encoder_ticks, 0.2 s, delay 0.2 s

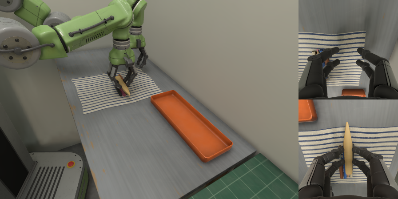R joints -39 9 49 45 133 129 -30, 464 115 56, 0 -1 -100, -92 -40 0, 18, tips 18 -17 146, 18 17 146, -18 17 146, -18 -17 146. L joints 11 2 37 73 122 146 -46, 510 283 53, 0 -1 -100, 92 40 -1, 44, tips 18 30 147, 18 -30 147, -18 -30 147, -18 30 147. Torso joints 717. Base. Camera 506 -496 448, 9 79 -61, 100 -6 7
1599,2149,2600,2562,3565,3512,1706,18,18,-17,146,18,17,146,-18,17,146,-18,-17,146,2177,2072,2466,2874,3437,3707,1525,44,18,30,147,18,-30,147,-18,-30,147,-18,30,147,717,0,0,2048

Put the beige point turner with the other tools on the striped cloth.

1526,2223,2506,2546,3611,3445,1827,3,18,-16,146,18,15,146,-18,15,146,-18,-15,146,2203,2122,2434,2843,3464,3668,1529,39,18,29,146,18,-28,146,-18,-28,146,-18,27,146,717,0,0,2048
